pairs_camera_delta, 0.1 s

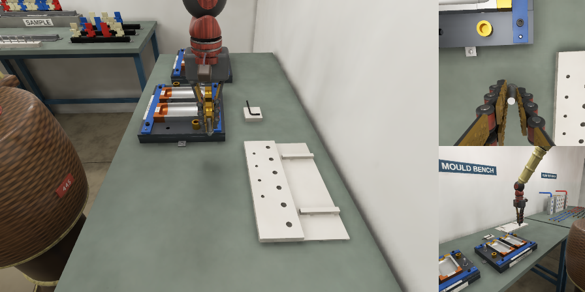R -26 -64 594, 0 75 67, 100 -2 2, 14. Camera 481, -1 -74 -67

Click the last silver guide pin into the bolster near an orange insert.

position x=-56 y=-27 z=+29 rotation rx=+0.4 ry=-0.3 rz=+0.4 grip=-14
